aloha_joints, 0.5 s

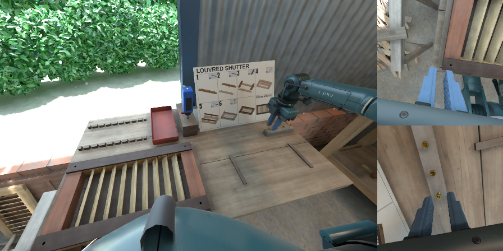R joints 87 61 -98 71 -88 80 -85, 510 -461 62, 0 0 -100, -100 -8 0, 22. L joints 133 101 -111 134 -79 111 -143, 259 385 205, 0 -1 -100, 0 -100 1, 13. Torso joints 411. Base. Head -9 43. Camera 111 -12 494, 72 -11 -68, -15 -99 0
[2.329, 1.769, -1.930, 2.346, -1.383, 1.938, -2.502, 0.12, 1.521, 1.070, -1.715, 1.241, -1.531, 1.388, -1.485, 0.20, 0.411, 0.000, 0.000, 0.000, -0.152, 0.751]

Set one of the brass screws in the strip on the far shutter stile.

[2.328, 1.768, -1.930, 2.346, -1.383, 1.937, -2.502, 0.12, 1.486, 1.053, -1.719, 1.221, -1.536, 1.349, -1.485, 0.00, 0.411, 0.000, 0.000, 0.000, -0.152, 0.750]
